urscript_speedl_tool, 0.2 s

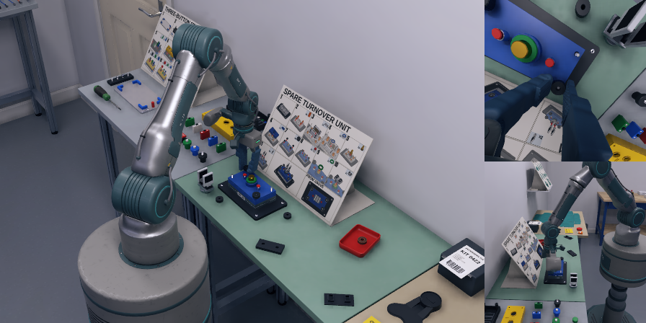R -23 1292 1779, -1 100 0, -74 0 67, 23. Base. Camera 2218, -1 58 81, 100 2 0

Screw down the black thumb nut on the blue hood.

speedl(in_tool([0.021, 0.002, -0.014, -0.01, 0.01, -1.55]), a=5)
rq_move(147)
set_base([0.000, 0.000, 0.00])
